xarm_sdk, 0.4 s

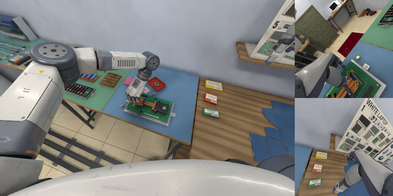R 410 -450 367, 0 0 -100, 62 -79 0, 96, tips 15 -12 123, 21 106 124, 4 106 125, -13 107 122, -28 104 102. L 474 33 80, 0 0 -100, 69 -73 0, 13, tips 15 -27 124, 15 -66 125, 6 -43 74, -10 -40 66, -21 -40 59. Base. Head -5 54. Camera 123 -7 563, 59 -5 -81, -9 -100 0
right.set_servo_cartesian([409.6, -450.0, 366.8, -180.0, -0.1, 38.2])
right.set_gripper_position(850)
right.move_thumb(15.0, -12.0, 123.1)
right.move_index(21.1, 105.6, 124.2)
right.move_middle(4.0, 106.3, 125.3)
right.move_ring(-12.5, 106.7, 121.6)
right.move_little(-28.1, 104.4, 102.2)
left.set_servo_cartesian([474.0, 33.3, 80.2, 179.8, -0.2, 43.2])
left.set_gripper_position(115)
left.move_thumb(14.9, -26.8, 124.2)
left.move_index(15.3, -66.3, 125.3)
left.move_middle(5.9, -43.2, 73.7)
left.move_ring(-9.7, -40.3, 65.8)
left.move_little(-21.3, -39.8, 58.9)
base.move(0.0, 0.0, 0.0)
head.move(-5.1, 53.9)

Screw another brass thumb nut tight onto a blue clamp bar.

right.set_servo_cartesian([410.0, -449.7, 366.8, -180.0, -0.1, 38.2])
left.set_servo_cartesian([474.3, 33.0, 83.2, 179.7, 0.1, 90.2])
left.set_gripper_position(106)
left.move_thumb(14.9, -27.8, 124.2)
left.move_index(15.2, -66.1, 125.2)
left.move_middle(5.8, -43.6, 73.2)
left.move_ring(-9.7, -40.4, 65.7)
left.move_little(-21.4, -38.8, 59.8)
